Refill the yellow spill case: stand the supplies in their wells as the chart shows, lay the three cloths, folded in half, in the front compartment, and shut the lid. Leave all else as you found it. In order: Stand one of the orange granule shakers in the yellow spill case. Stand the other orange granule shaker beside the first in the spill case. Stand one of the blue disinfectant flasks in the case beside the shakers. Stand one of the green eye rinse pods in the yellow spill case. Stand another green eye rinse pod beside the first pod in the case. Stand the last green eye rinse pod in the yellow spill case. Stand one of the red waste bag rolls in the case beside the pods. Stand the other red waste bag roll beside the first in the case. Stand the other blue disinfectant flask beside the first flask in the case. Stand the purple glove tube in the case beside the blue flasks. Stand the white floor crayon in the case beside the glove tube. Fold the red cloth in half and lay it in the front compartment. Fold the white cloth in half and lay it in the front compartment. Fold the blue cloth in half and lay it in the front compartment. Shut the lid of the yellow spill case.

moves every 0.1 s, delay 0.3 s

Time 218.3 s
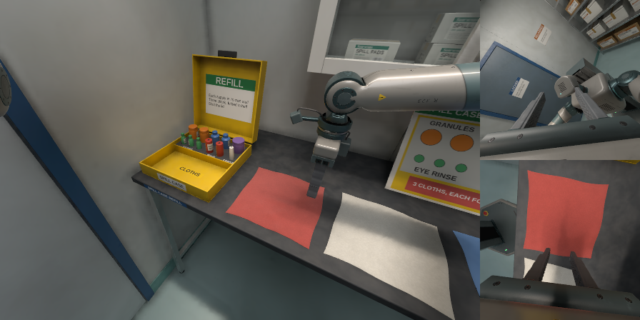C536 R552601349500600500547500588050e627522309 L463463281557531424433571479077e398521322 E498536

L541530532498488512497
L539532533498488513500
L537534533499488513500
L535536533500488513500
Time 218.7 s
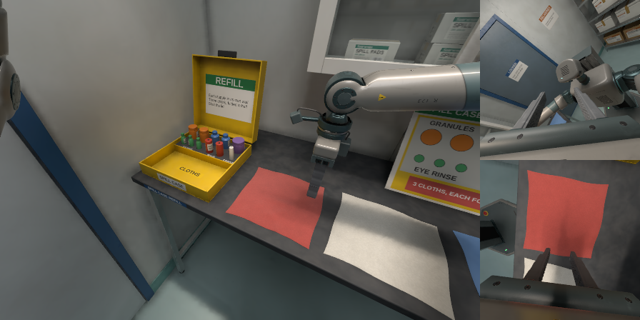C536 R552601349500600500547500588050e626522309 L477472292561537430427561468070e400522323 E498536

L534538533500488513496
L533539533500488513500
L531540533500488513500e511506507
L528541532500488513500
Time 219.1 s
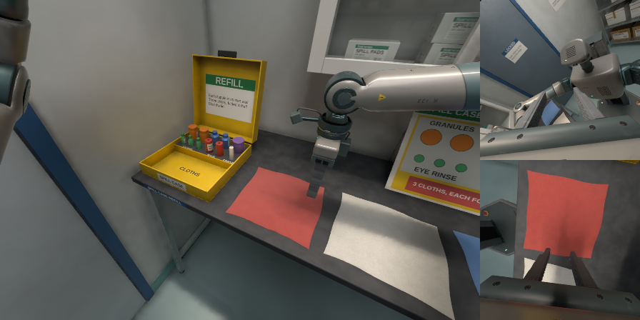C536 R552601349500600500547500588050e626522309 L488483303564545437424550458066e403523324 E498536

L526543532501488513495
L523546532501488514500
L522547532502489514500
L520547533502489514500
